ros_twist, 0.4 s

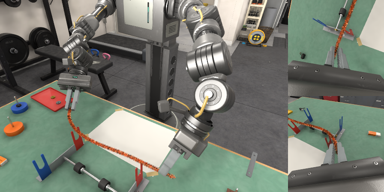R 731 221 943, 67 54 -51, 68 -72 13, 10. L 714 612 940, 52 -20 -83, -84 -27 -46, 10. Camera 959 753 1340, -63 -54 -56, -65 76 0

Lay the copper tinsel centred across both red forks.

right_twist: {linear: {x: -0.006, y: -0.004, z: -0.091}, angular: {x: 0.00, y: 0.00, z: 0.00}}
right_gripper: {position: 0.000}
left_twist: {linear: {x: -0.001, y: -0.001, z: -0.089}, angular: {x: 0.01, y: -0.01, z: 0.00}}
left_gripper: {position: 0.000}
